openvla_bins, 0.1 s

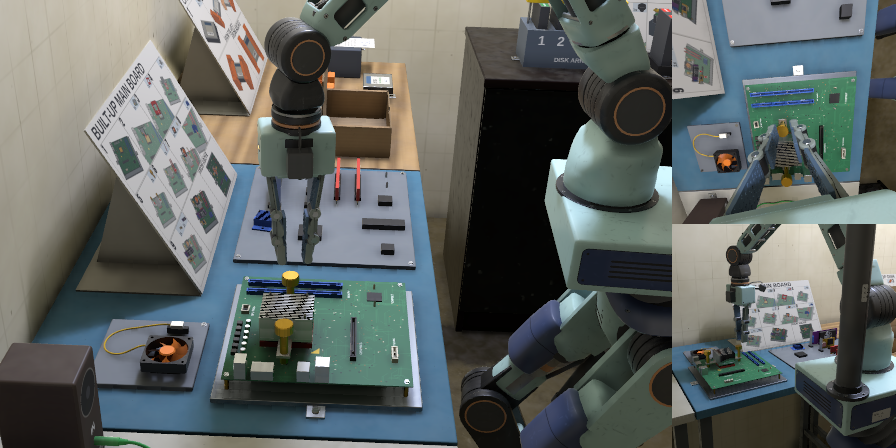R -57 32 1202, -4 87 48, 99 -5 16, 22. Base. Camera 727, 3 -88 -48

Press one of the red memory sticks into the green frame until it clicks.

131 119 138 128 147 138 41 128 128 128
